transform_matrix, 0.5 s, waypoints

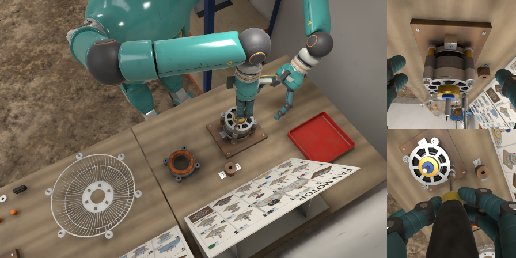R 534 -38 254, 0 1 -100, 78 -62 0, 15, tips 0 -17 145, 12 15 146, -12 16 146. L 533 111 125, -13 -56 -82, 97 -23 1, 105, tips 0 61 146, 12 -60 147, -12 -61 147. Base. Camera 777 -405 930, -37 29 -88, 66 75 -3
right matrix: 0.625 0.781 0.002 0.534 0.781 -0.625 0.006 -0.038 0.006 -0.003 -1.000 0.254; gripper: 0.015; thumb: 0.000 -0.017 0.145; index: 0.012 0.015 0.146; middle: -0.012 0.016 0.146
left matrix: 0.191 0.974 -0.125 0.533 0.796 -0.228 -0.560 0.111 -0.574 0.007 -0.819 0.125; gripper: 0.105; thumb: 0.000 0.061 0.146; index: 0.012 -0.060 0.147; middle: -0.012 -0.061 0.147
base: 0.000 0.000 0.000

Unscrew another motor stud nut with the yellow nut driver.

right matrix: 0.990 0.140 0.005 0.534 0.140 -0.990 0.005 -0.037 0.005 -0.004 -1.000 0.254; gripper: 0.000; thumb: 0.000 0.006 0.135; index: 0.012 -0.002 0.138; middle: -0.012 -0.001 0.139
left matrix: 0.191 0.974 -0.124 0.533 0.796 -0.228 -0.560 0.111 -0.574 0.008 -0.819 0.125; thumb: 0.000 0.062 0.146; index: 0.012 -0.061 0.147
